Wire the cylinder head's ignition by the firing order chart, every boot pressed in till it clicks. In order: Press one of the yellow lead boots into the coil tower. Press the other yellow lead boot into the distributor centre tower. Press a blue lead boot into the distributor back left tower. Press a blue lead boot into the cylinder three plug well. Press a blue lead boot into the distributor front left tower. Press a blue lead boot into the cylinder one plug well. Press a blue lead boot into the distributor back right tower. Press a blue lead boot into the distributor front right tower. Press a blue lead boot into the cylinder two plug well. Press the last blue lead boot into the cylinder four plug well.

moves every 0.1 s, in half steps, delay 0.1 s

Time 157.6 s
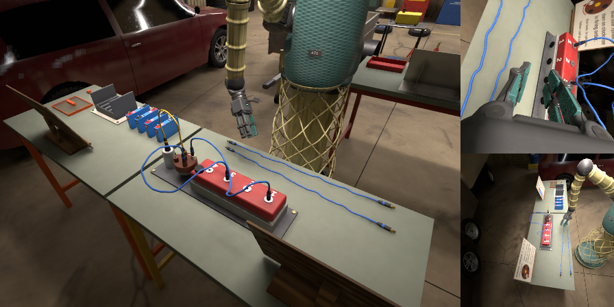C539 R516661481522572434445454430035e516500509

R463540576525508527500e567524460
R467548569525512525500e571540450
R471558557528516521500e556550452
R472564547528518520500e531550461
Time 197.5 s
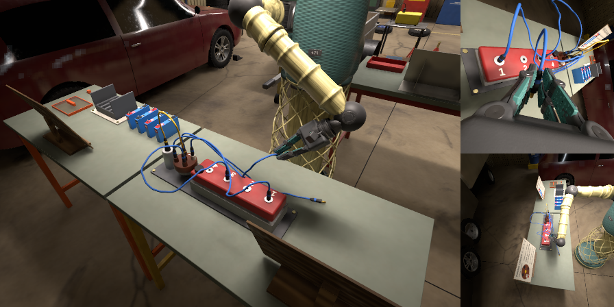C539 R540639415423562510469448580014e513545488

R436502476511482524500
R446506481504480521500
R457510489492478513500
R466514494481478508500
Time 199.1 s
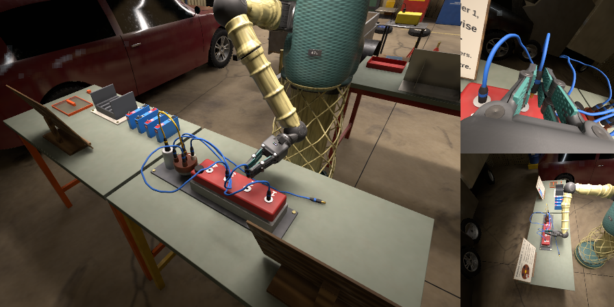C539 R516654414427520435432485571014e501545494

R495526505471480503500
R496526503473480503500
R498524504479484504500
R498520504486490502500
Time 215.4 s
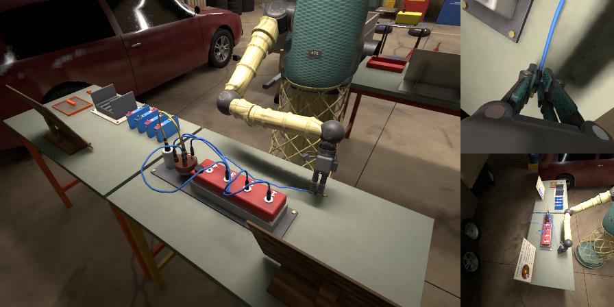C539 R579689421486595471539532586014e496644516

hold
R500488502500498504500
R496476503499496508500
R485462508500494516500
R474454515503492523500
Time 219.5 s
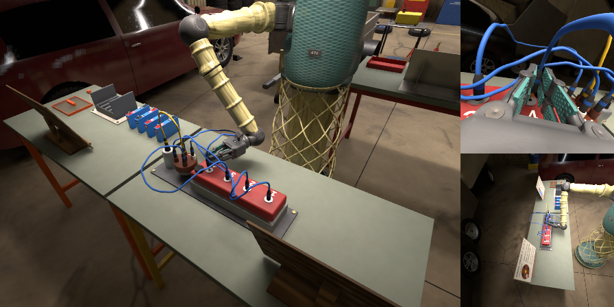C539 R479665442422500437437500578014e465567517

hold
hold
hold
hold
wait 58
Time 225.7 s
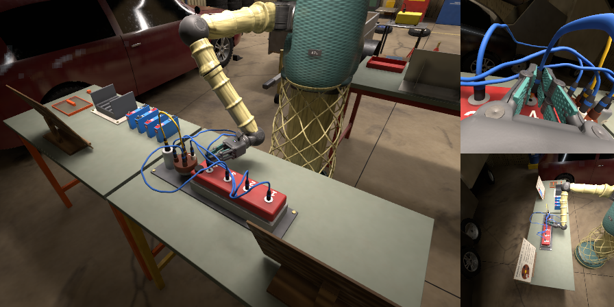C539 R479665442422500437437500578014e465567516

hold
hold
hold
hold
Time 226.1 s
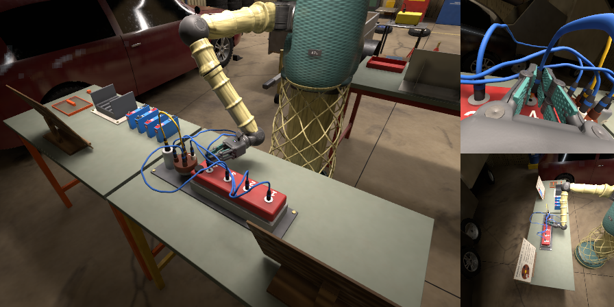C539 R479665442422500437437500578014e465567516

hold
hold
hold
hold
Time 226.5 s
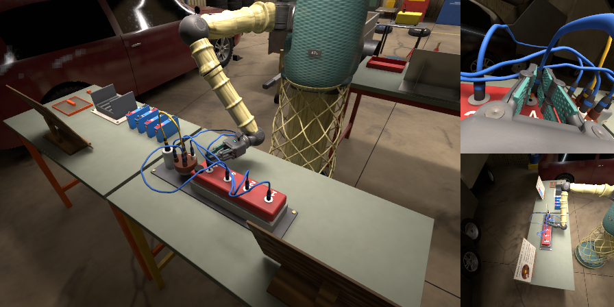C539 R479665442422500437437500578014e465567516

hold
hold
hold
hold
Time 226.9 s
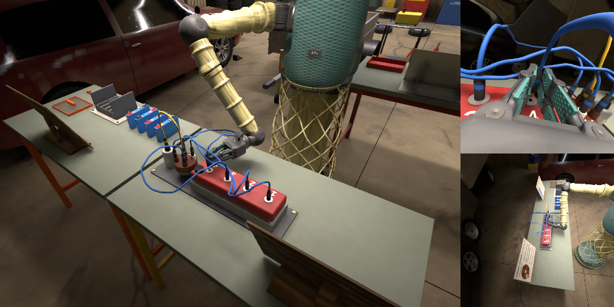C539 R479665442422500437437500578014e465567516

hold
hold
hold
hold
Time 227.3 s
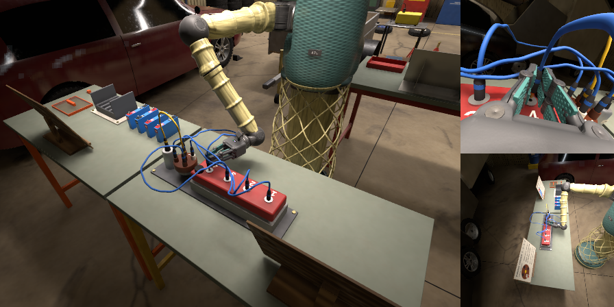C539 R479665442422500437437500578014e465567516

hold
R502502500
R502506500
R500510500
R500510500
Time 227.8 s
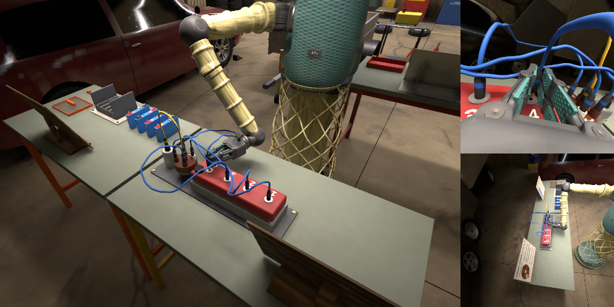C539 R479666442422500437437500578014e465567516

R500510500
R500510498e507502493
R500510498
R500512498
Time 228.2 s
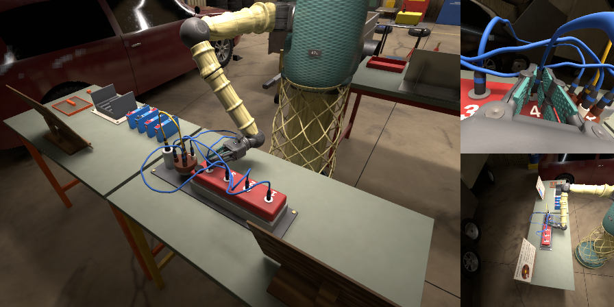C539 R479668442422500437437500578014e466569515

R500514498
R498514498
R498514498
R498518498
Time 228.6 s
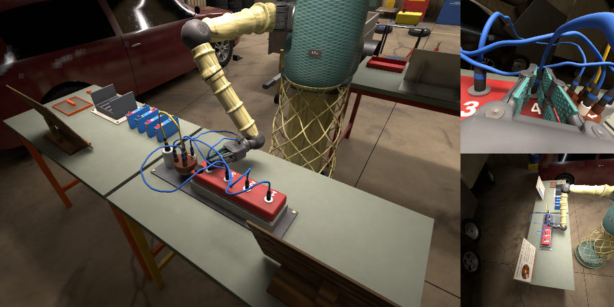C539 R479669442422499437437500578014e467570515

R498520498
R498522498
R498520498
R498526498
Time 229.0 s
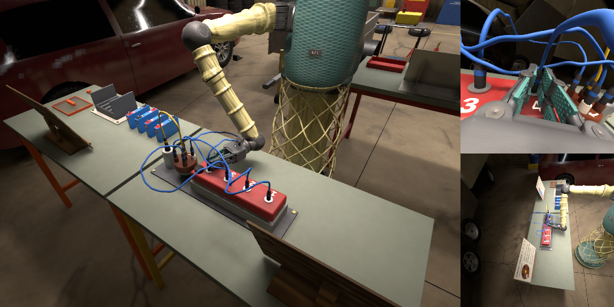C539 R479670442422498438438500578014e467572514

R498502498502500498500
hold
hold
hold
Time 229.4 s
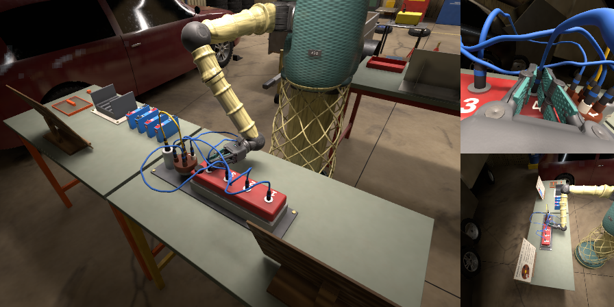C539 R479670442422498438438500578014e467572514

hold
hold
R498498498504498498500
R498496498
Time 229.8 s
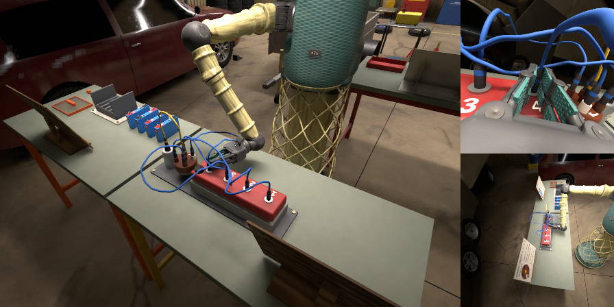C539 R479670442422498437437500578014e467572514

hold
R500496498500500500500
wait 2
R500498498500500500510
R500498500
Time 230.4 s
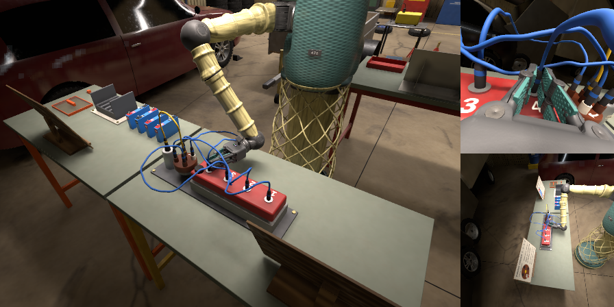C539 R479670442422500437437500578014e466571515

R505500505
R517502510
R534502518
R549500526500500500518
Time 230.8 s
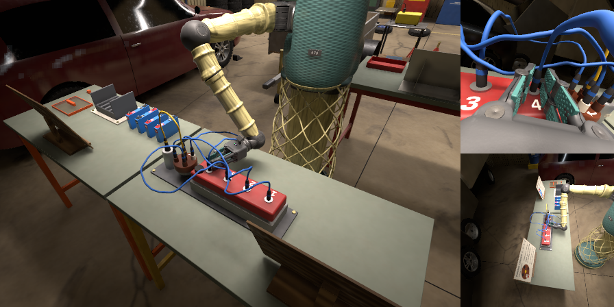C539 R480670443422500437437500578023e467571515

R565500532502500498500
R577500533505500495532
R587500529507500493500
R592500521507502491516e532512470
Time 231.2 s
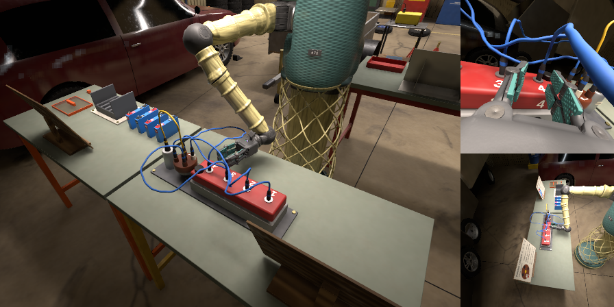C539 R494670449423503437437500577054e469573512

R595502514507502489500e534510468
R594502507509500489500
R584500502509500491500
R572498501507500493500e538512472
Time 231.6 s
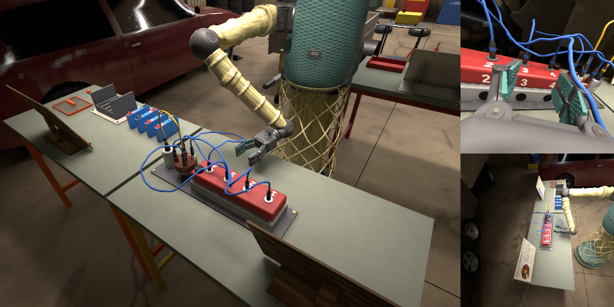C539 R515671453423514437437500578070e476577506

R553502498505500495500e531500476
R532502498502500496500e522502485
R514502500e509500493
R502498500
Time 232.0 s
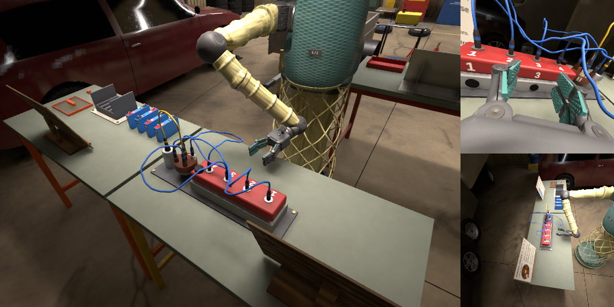C539 R527671453424519438437500578070e483578501

R500498500
hold
hold
hold
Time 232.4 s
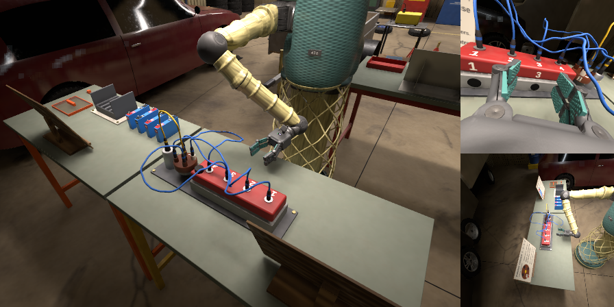C539 R527671453424520438437500578070e483578501

hold
hold
hold
hold
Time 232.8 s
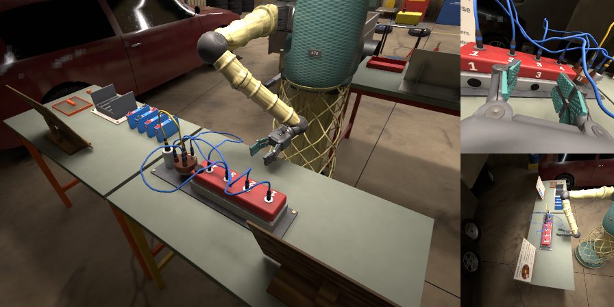C539 R527671453424520438437500578070e483578501

R500500500
hold
hold
hold
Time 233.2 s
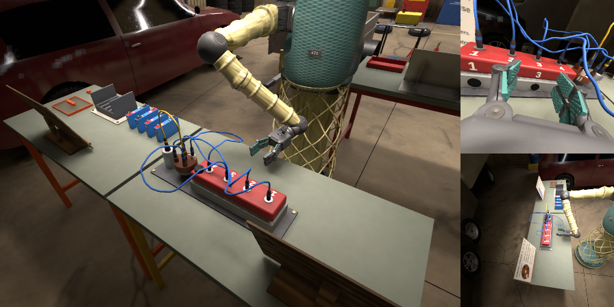C539 R527671453424520438437500578070e483578501

hold
hold
hold
hold
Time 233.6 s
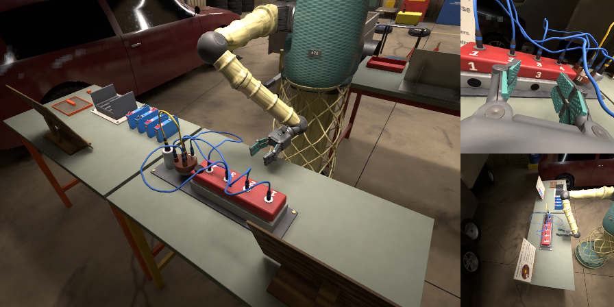C539 R527671453424520438437500578070e483578501

done
